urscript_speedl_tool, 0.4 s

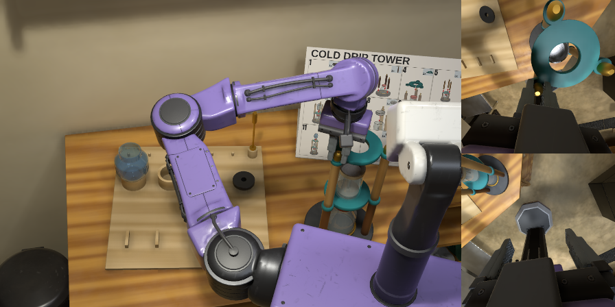R 444 969 778, 0 100 0, 96 0 -28, 94. L 246 1048 955, 0 100 1, 94 0 -33, 17. Base. Camera 1377, 2 74 67, 100 -2 0

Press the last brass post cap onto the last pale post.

speedl(in_tool([0.000, 0.000, 0.000, 0.00, 0.00, 0.00]), a=5) # right
rq_move(0) # right
speedl(in_tool([0.001, 0.000, 0.019, 0.00, 0.00, 0.00]), a=5) # left
rq_move(235) # left
set_base([0.000, 0.000, 0.000])
